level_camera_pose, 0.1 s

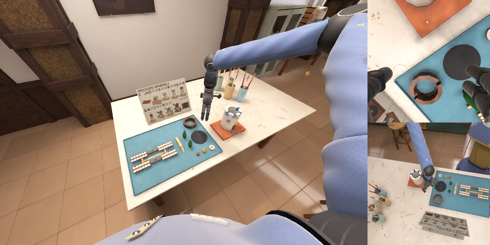R 158 610 671, 1 100 0, -21 0 -98, 120, tips 0 -72 177, 15 71 178, -15 70 178. Base. Head -3 47. Camera 784, 0 74 68, 100 0 0
R540653418501600500479500402120t500500500i500500500m500500500 B500500500 E500500

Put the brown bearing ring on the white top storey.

R536655418501600500489500401121 E501500
